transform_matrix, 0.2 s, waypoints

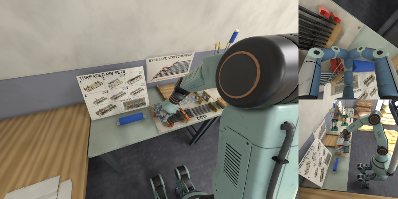R 405 -1 52, -3 41 -91, -4 91 41, 0, tips 0 -7 133, 7 4 133, -7 4 133. Base. Head -18 45. Camera 86 185 586, 67 -22 -71, -31 -95 0
matrix: -0.998 -0.045 -0.034 0.405 -0.055 0.912 0.407 -0.001 0.012 0.408 -0.913 0.052; gripper: 0.000; thumb: 0.000 -0.007 0.133; index: 0.007 0.004 0.133; middle: -0.007 0.004 0.133
base: 0.000 0.000 0.000
head: -0.314 0.785

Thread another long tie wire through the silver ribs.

matrix: -0.998 -0.045 -0.032 0.411 -0.054 0.912 0.407 -0.001 0.011 0.408 -0.913 0.052; thumb: 0.000 -0.003 0.130; index: 0.001 0.000 0.129; middle: -0.001 0.000 0.129
head: -0.313 0.785
